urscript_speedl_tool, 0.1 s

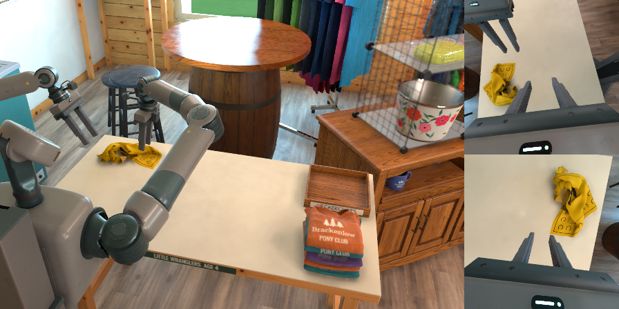R -325 899 1426, -15 99 2, 27 2 96, 40. L -510 831 1359, 48 87 -12, -21 -2 -98, 55. Base. Camera 1045, 1 55 83, 100 -2 0

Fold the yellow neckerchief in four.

speedl(in_tool([0.009, 0.085, 0.115, -0.02, -0.24, 0.05]), a=5) # right
rq_move(181) # right
speedl(in_tool([-0.016, 0.048, -0.017, 0.02, 0.45, 0.01]), a=5) # left
rq_move(145) # left
set_base([0.000, 0.000, 0.00])
